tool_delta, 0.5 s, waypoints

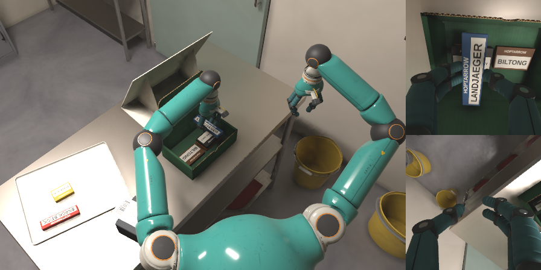R 344 903 809, 3 100 1, -99 4 -15, 28, tips 0 -23 146, 12 22 147, -12 22 147. L 24 1052 861, 0 100 -1, -67 0 -74, 29, tips 0 22 145, 12 -23 146, -12 -23 146. Base. Camera 1158, 0 79 61, 100 0 0

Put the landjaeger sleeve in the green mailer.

R500501499500500500501t500500500i500500500m500500500 L497494538502499500485t500486495i500512497m500511497 B500500500
